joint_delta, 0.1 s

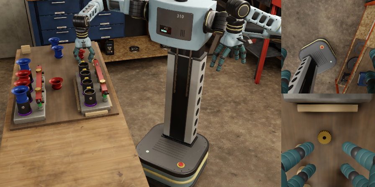R joints 101 109 -107 126 -97 87 -118, 308 -439 923, 0 0 -100, 72 -70 0, 38, tips 19 -27 131, 19 27 131, -19 27 131, -19 -27 131. L joints 126 82 -95 117 -71 114 9, 355 352 1133, 0 0 -100, 87 -50 0, 112, tips 19 66 131, 19 -66 131, -19 -66 131, -19 66 131. Torso joints 694. Base. Camera 1500 612 1702, -73 -42 -54, -50 86 1

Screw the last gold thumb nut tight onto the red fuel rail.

R486499506498500492369501i500500500m500500500r500500500 B500500500
